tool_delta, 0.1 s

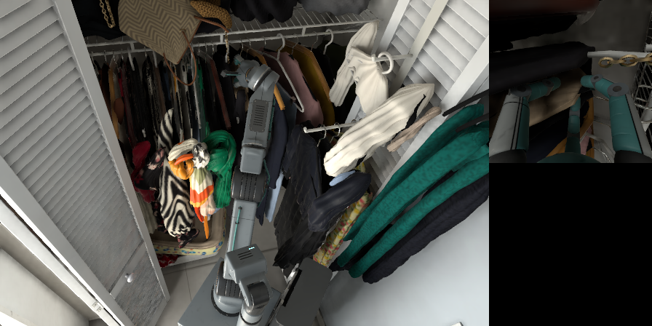R 46 793 1039, -25 49 84, 49 -68 54, 33, tips 0 -27 146, 25 12 147, -10 15 143. Camera 2222, 6 79 61, 100 -7 0

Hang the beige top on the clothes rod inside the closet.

R499501499501500501502t500501499i494499498m490494503
